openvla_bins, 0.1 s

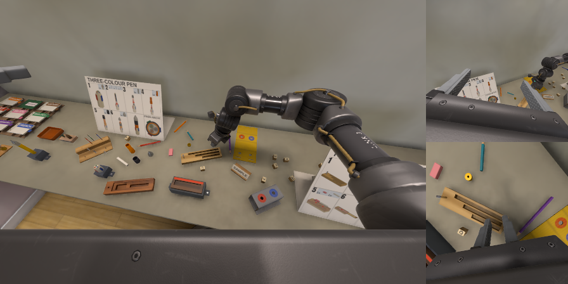R 11 2 705, -22 41 88, 64 -62 45, 24. L -417 -169 279, 51 -51 69, 78 61 -13, 110. Base. Head 0 54. Camera 659, 0 -59 -81

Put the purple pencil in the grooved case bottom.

134 126 129 131 137 140 57 128 128 128 128 128 128 255 128 128 128 128 128
